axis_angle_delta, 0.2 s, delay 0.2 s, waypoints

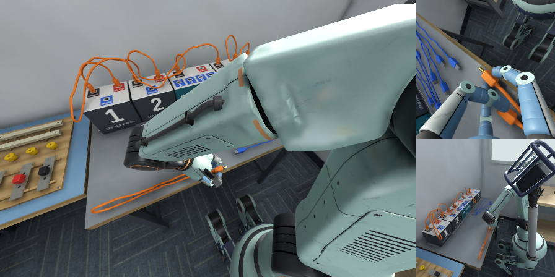R 248 69 22, -7 -63 -77, 10 76 -64, 32, tips 0 28 102, 18 10 147, -19 12 147. Base. Camera 87 180 448, 54 -24 -81, -41 -91 0

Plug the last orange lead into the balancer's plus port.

position: 0.0 0.0 -0.3; rotation: -0.02 0.84 -0.54 0.5; gripper: 2.7; thumb: 0.0 0.0 0.0; index: -0.5 -0.2 0.0; middle: 0.8 -0.6 -0.2
base: 0.0 0.0 0.0
